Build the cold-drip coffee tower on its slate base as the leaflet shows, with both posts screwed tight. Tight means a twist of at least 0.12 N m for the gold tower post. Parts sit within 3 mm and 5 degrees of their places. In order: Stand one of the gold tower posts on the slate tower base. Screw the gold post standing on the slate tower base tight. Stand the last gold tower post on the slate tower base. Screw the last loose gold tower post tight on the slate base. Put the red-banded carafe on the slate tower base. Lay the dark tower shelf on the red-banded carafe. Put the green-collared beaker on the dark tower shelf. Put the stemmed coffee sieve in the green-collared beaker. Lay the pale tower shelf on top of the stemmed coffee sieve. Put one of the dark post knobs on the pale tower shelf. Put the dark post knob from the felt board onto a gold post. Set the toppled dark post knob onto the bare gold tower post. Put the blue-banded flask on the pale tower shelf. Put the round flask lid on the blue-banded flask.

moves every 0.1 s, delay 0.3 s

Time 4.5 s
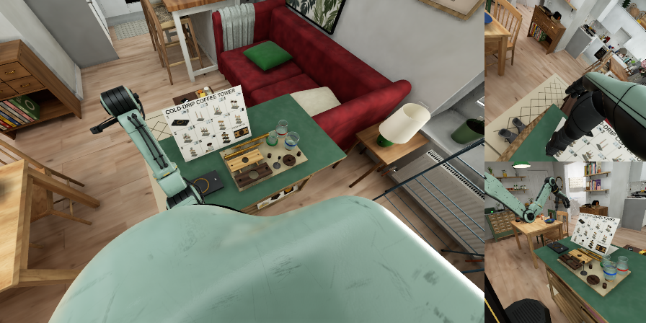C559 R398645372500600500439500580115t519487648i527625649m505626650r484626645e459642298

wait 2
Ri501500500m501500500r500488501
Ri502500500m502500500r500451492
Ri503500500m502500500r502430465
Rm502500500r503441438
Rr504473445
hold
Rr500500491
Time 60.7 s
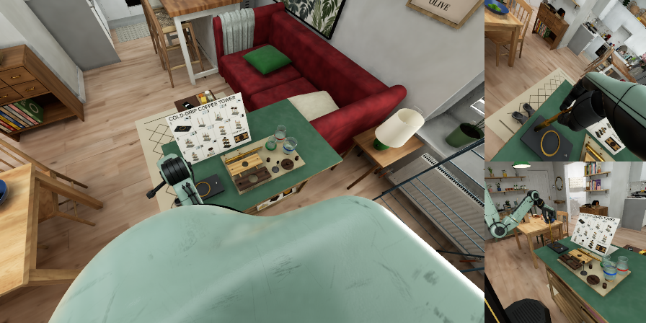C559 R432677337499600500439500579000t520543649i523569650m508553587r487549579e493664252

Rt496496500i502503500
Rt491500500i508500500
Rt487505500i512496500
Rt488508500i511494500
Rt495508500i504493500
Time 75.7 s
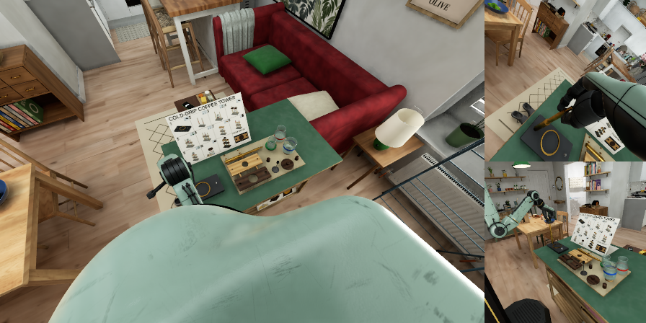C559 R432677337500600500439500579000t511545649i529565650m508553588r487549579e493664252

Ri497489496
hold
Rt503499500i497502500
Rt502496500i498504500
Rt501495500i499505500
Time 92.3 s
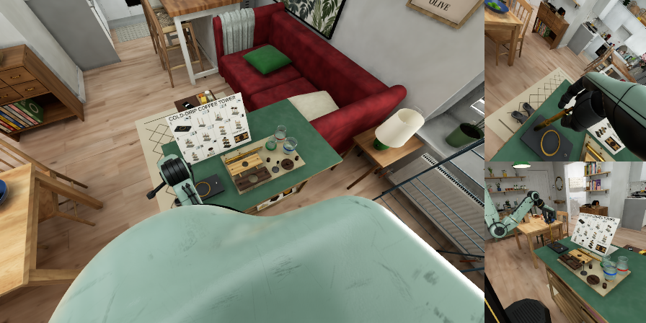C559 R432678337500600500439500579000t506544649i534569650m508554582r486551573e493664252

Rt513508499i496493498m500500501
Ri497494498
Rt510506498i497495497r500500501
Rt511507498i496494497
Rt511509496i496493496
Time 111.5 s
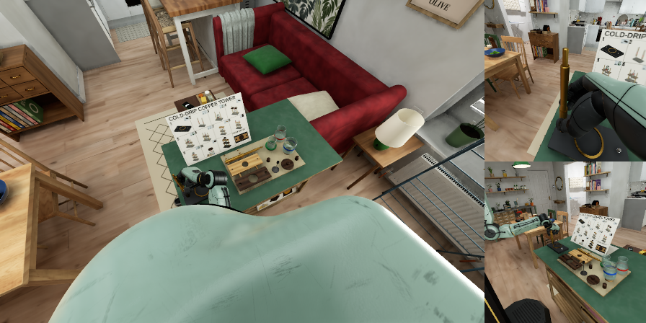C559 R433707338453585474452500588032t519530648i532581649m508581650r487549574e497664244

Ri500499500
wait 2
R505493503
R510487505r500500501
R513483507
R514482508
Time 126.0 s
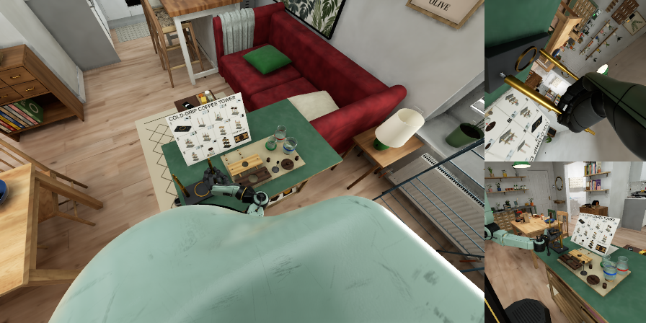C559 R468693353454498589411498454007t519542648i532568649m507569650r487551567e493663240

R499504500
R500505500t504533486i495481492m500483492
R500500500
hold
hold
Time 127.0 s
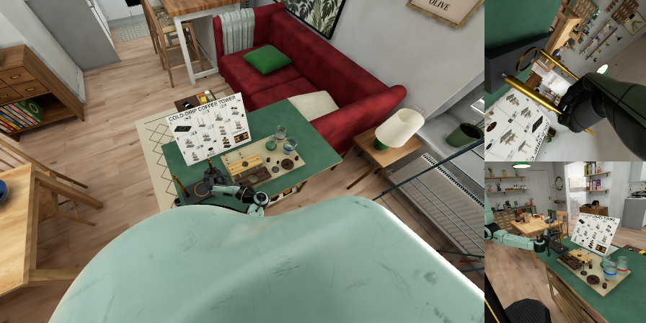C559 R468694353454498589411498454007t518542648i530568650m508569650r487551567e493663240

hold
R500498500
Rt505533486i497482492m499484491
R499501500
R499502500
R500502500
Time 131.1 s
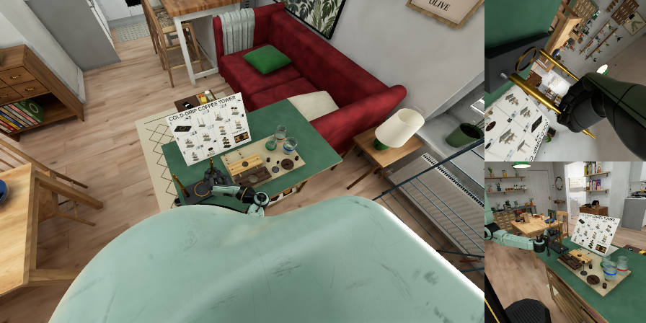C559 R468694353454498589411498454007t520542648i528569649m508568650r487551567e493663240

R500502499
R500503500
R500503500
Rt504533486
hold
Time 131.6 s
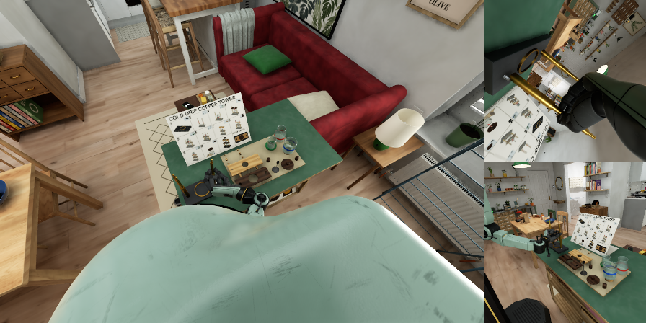C559 R468695352454498589411498454007t520542648i528569649m508568650r487551567e493664240

R500500500
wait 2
R500497500
R500495500t503533486i499482493
R500494500
R500493500
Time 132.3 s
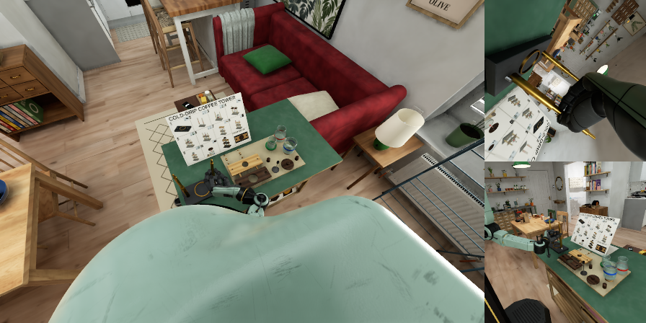C559 R468695353454498589411498454007t520542648i528569649m508568650r487551567e493664240

R500495500
hold
hold
R502499500
R504499500
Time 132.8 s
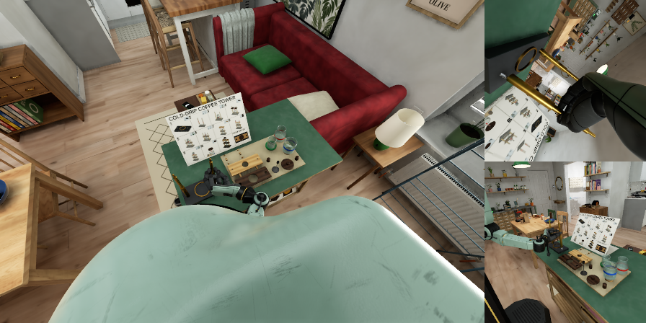C559 R468693353454498589411498454007t520542648i530568650m508568650r487551567e493663239

R505499500
R504499501
hold
R501500500
R500500499
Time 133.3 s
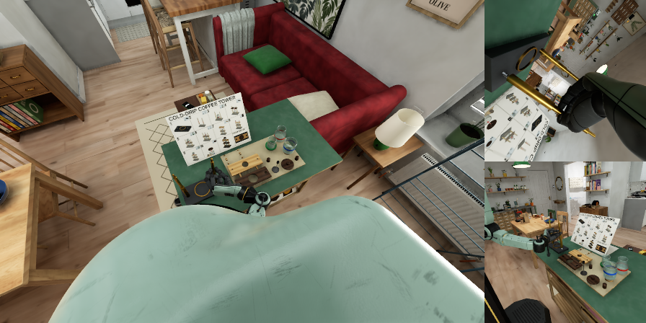C559 R470693353454498589411498454007t520542648i530568650m508568650r487551567e493663240

Rt502533485
hold
hold
hold
R499500500
R498501500
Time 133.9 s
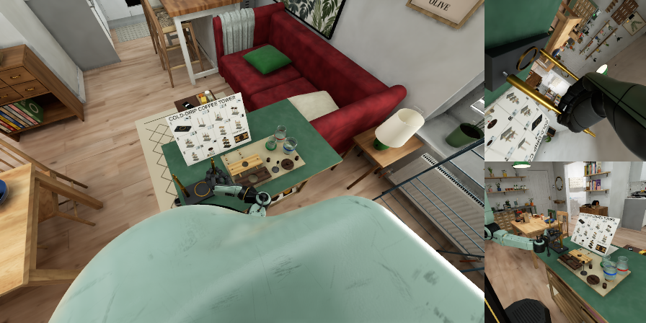C559 R470693353454498589411498454007t519542648i530568650m508568650r487551567e493663240

R499502500
R500503500
R501503500
R500503500
R500504500
R500505500499500499500
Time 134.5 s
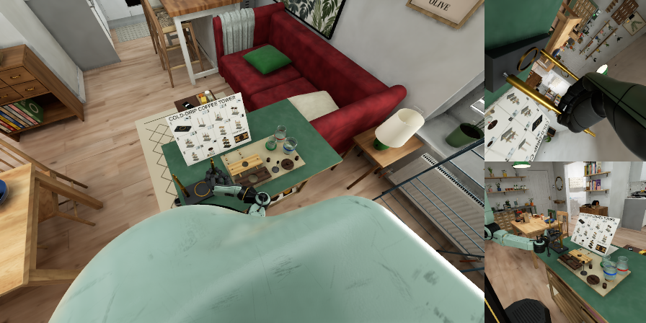C559 R470694353454498589411498454007t519542648i530568650m508568650r487551567e493664241

R500500501500500500500
R499500500500500500500
hold
hold
hold
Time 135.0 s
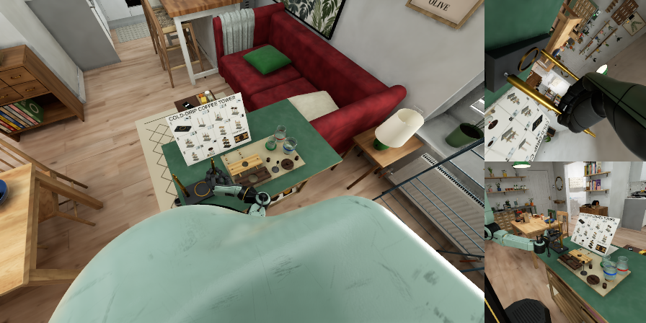C559 R470694353454497589411498454007t519542648i530568650m508568650r487551567e494664241

hold
R500500500
R500499500499500499500
R500498500
R499498500
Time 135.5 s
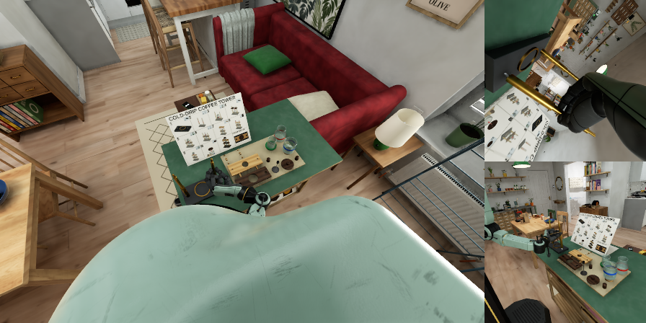C559 R470694353454497589411498454007t519542648i530568650m508568650r487551567e493664241

R498498500
R499500500
R500502500
R500503500
R500503500
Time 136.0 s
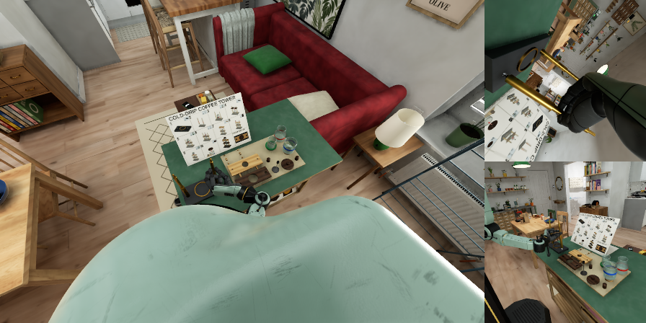C559 R469693353454499589411499454007t519542648i530568650m508568650r487551567e493663240

R500504500
R500500500500500500500
hold
hold
hold
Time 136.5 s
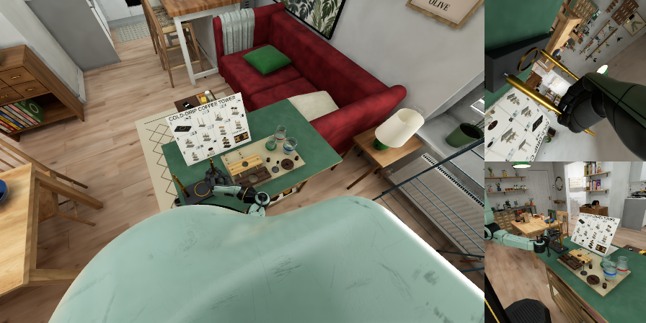C559 R469694353454498589411498454007t519542648i530568650m508568650r487551567e493664241

hold
hold
hold
R499499500
R499498500
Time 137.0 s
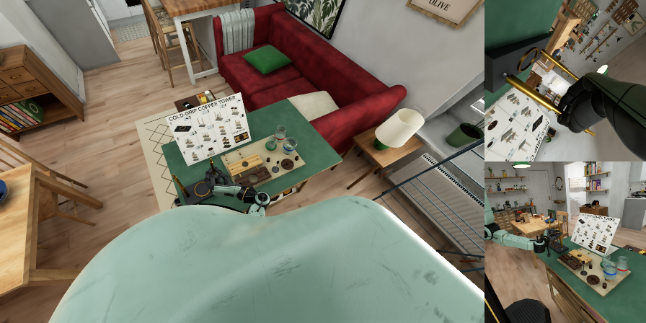C559 R469694353454498589411499454007t519542648i530568650m508568650r487551567e493664241

R500498499
hold
R500500499
R500502500
R500503500
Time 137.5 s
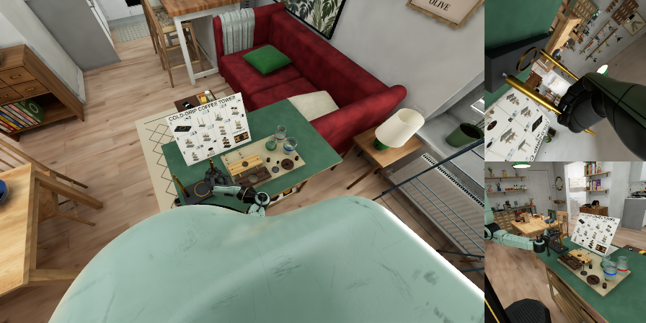C559 R469693352454498589411499454007t519542648i530568650m508568650r487551567e493663240

R500502500
R500502500
R500502500
R500503500
R500503500
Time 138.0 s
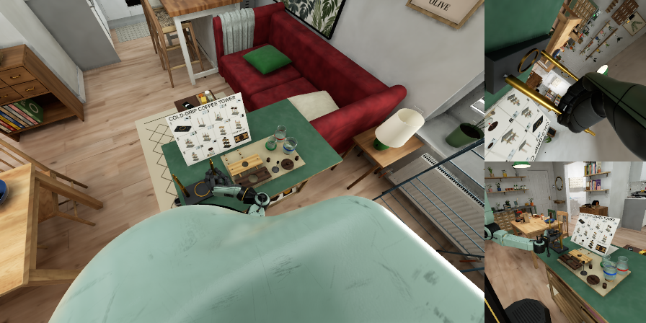C559 R469695352454498589411498454007t519542648i530568650m508568650r487551567e493663240

R500502500
hold
hold
R501499499
R501496499
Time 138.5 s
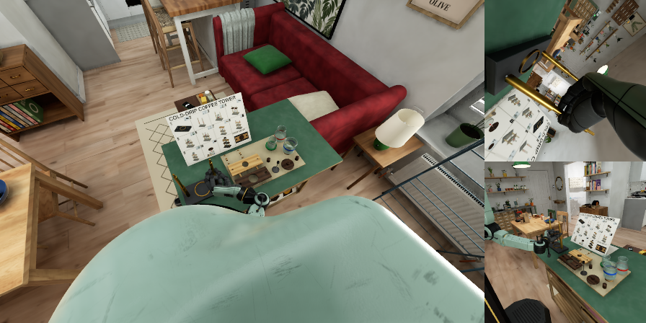C559 R469696353454498589411499454006t518543648i530568650m508569650r487551567e494664241

R501494498
R501492499
hold
hold
hold
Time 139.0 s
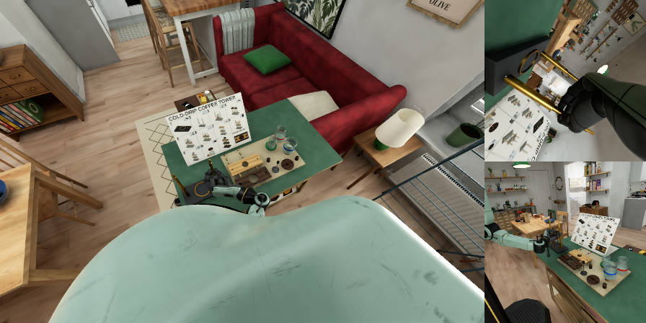C559 R469694352454499589411499454006t519543648i530568650m508569650r487551567e493663239

Rt504532487
hold
hold
hold
R498499500
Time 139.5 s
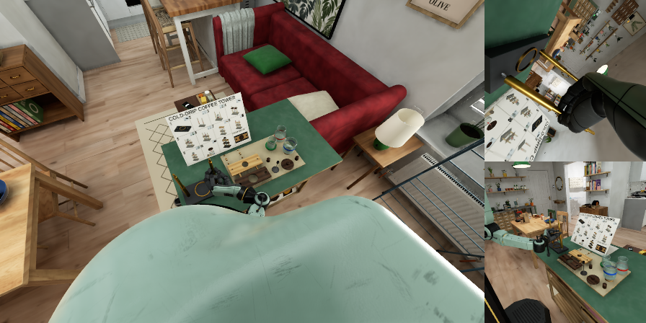C559 R469693352454498589411499454007t519543648i530568650m508569650r487551567e493663240

R497500500
R499502500
R500503500
R500502500
R500503499
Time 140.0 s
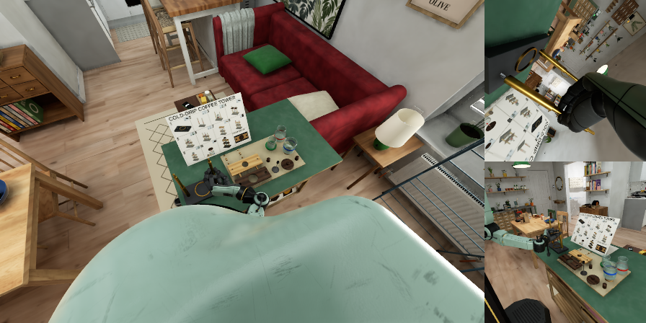C559 R468694352454498589411499454007t519543648i530568650m508569650r487551567e493663240

R500504500
R500500500500500500500
hold
hold
hold
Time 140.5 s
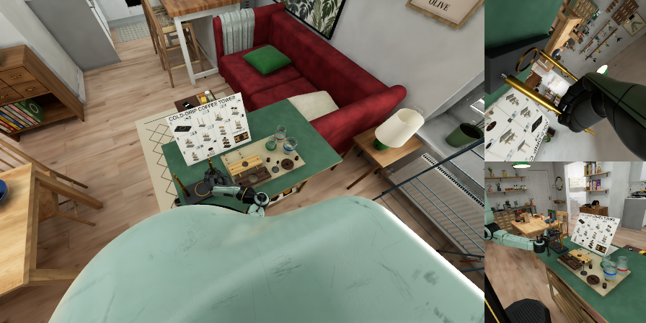C559 R468694353454498589411498454007t518543648i530568650m508569650r487551567e493664240

hold
hold
hold
R499499500499500500500
R499498500
R501498500
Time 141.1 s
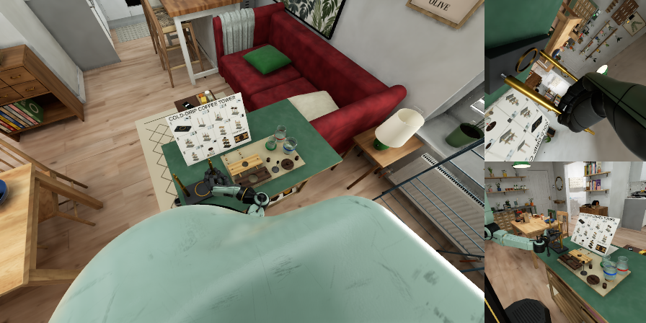C559 R468694352454498589411498454007t518543648i530568650m508569650r487551567e493663240

R502498500
R501499499t505532486m499483491
R501501499
R500503500
R500503500
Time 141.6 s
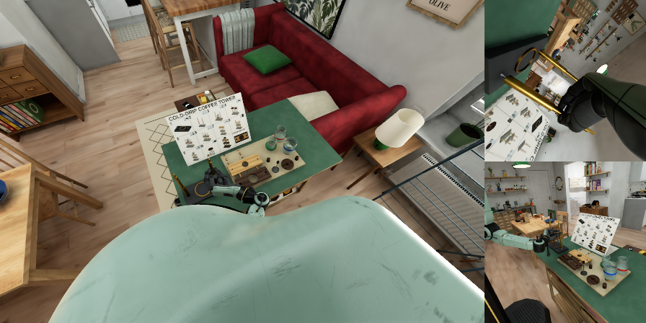C559 R469693352454499589411498454007t519543648i530568650m508569650r487551567e493663240

R500504500
R500505500
R500500500
hold
hold
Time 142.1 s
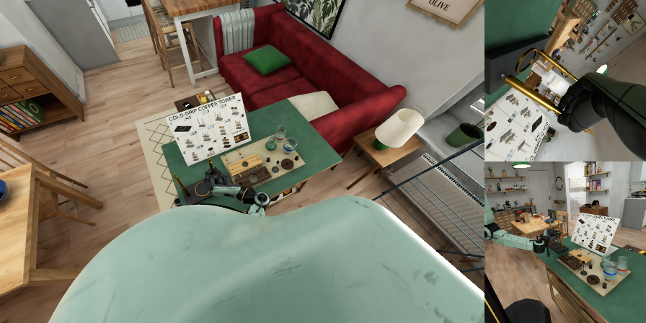C559 R469694353454498589411498454006t518543648i530568650m509569650r487551567e493664240

hold
hold
hold
hold
hold
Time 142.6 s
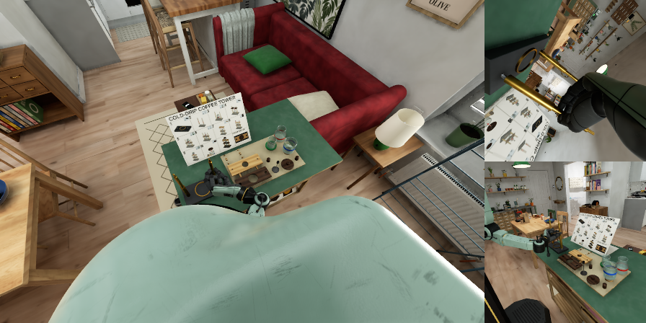C559 R469694352454498589411498454006t519543648i530568650m510569650r487551567e493663240

Rt506532486
R499501501
hold
R499501501
R498501501
R498501501
hold
R500502500
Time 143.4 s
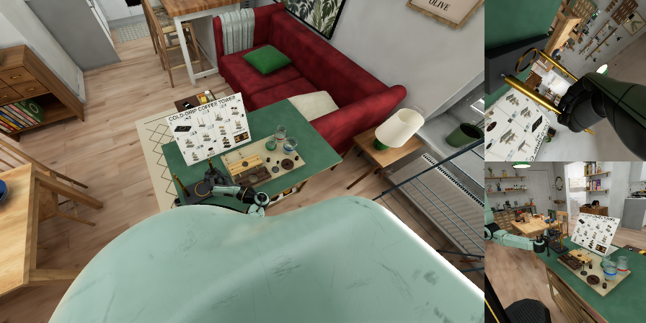C559 R468694353454498589411498454006t519543648i530568650m510569650r487551567e493663240

hold
R501503500
R501504500
R500505500
R500500500t507532486m497482490
hold
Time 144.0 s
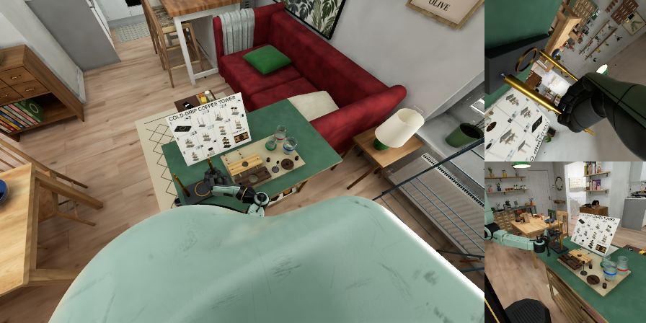C559 R468694353454498589411498454006t519543648i530568650m509569650r487551567e493664241

hold
hold
hold
hold
R499500500
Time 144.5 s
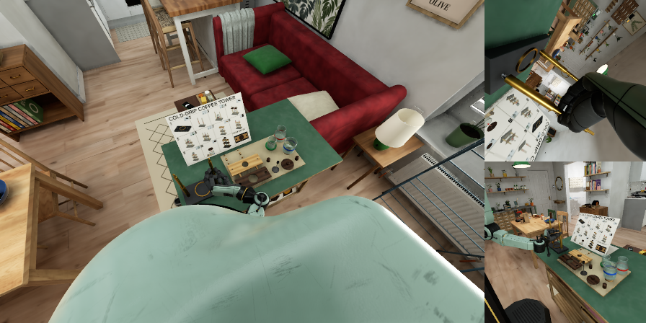C559 R469694353454498589411498454006t518542648i530568650m507568650r487551567e493663240

R499498500
R500497500
R502498499
R503499499m500484492
R502501499
R501502500
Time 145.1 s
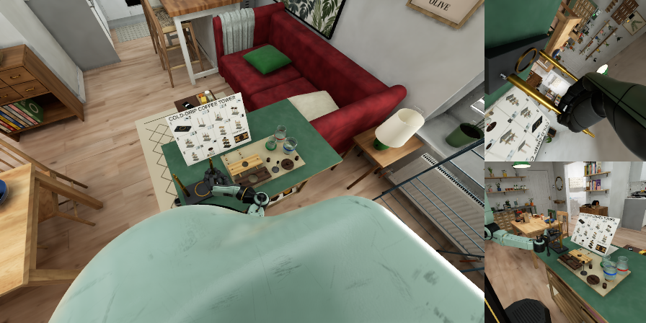C559 R468693352454499589411498454006t520542648i530568650m507567649r487551567e493663239

R500503500
R499504500
R500500500500500500500
hold
hold
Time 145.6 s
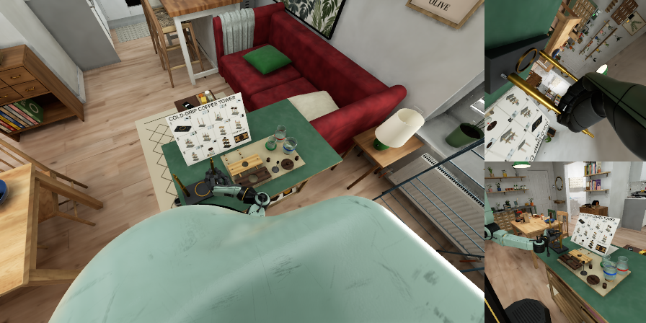C559 R469694352454498589411498454006t520542648i530568650m508567650r487551567e493664240

hold
hold
hold
R499499500
R499498500
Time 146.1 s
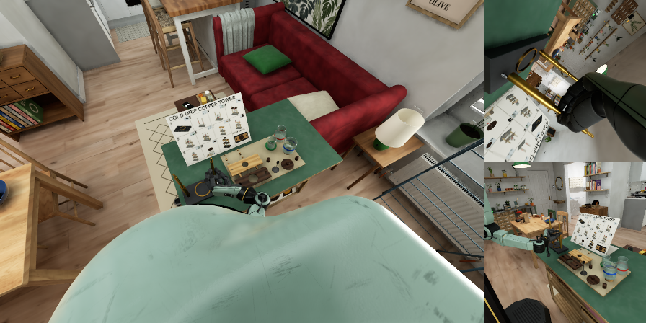C559 R469693352454498589411498454006t520542648i530568650m508567650r487551567e493663240

R500497500
R501497500
hold
R502499500
R502500500
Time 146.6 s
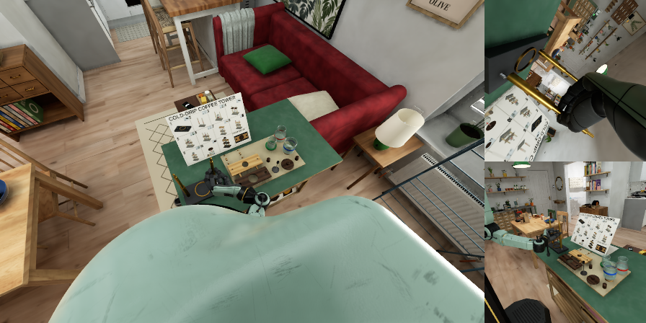C559 R469693352454498589411498454006t520542648i530568650m509567650r487551567e493663239

hold
R501500500
hold
Rt504532486m498485492
hold
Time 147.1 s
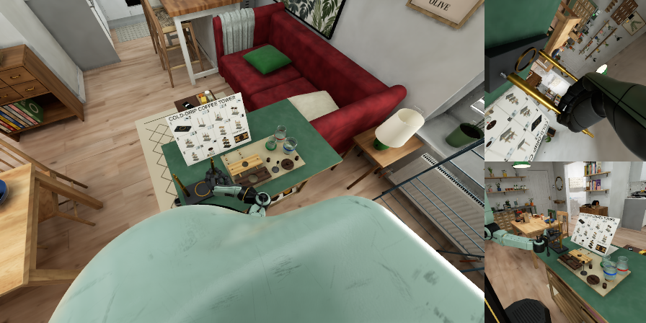C559 R470693352454498589411498454006t520542648i530568650m509567650r487551567e493663240

hold
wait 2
R500500499500500499500
R500501499501500498500
R499501500502500497500
R499500500
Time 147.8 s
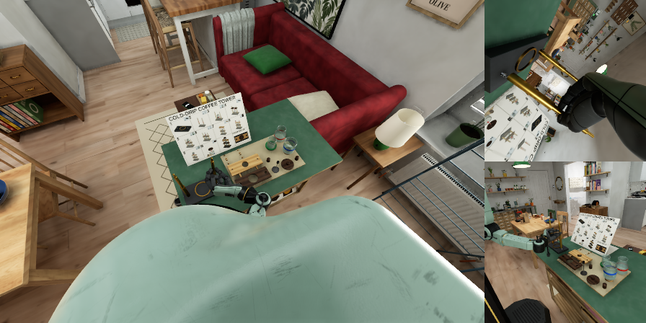C559 R470693352454498589411498454006t520542648i530568650m507568650r487551567e493663240

R500500499501500498500
R500500499501500498500
R500500500
hold
Rt503532486
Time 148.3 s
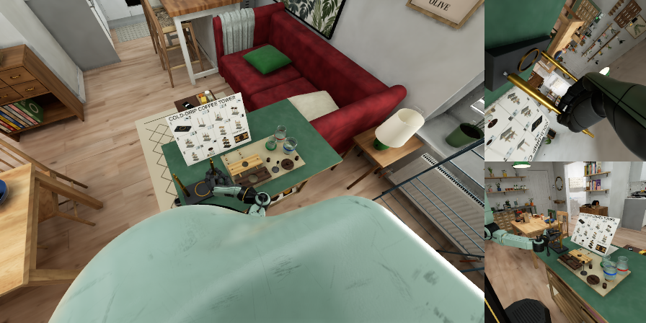C559 R470693352454498589411503454006t520542648i530568650m507568650r487551567e493663239

hold
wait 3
R499500500
R499501501
R500502500
R500502500
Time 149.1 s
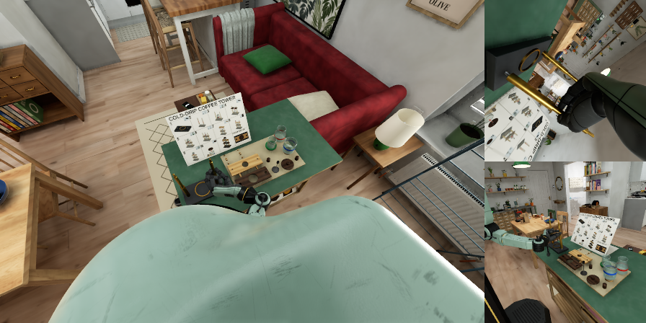C559 R470693352454498589411504454006t519542648i530568650m507568650r487551567e493663239

R500502500
R500503500
R500504500
R500500500
hold
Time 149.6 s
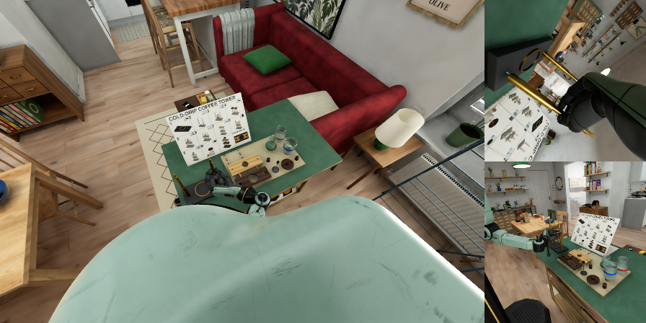C559 R470694352454498589411504454006t519542648i530568650m507568650r487551567e493663240

hold
hold
hold
hold
R500500500
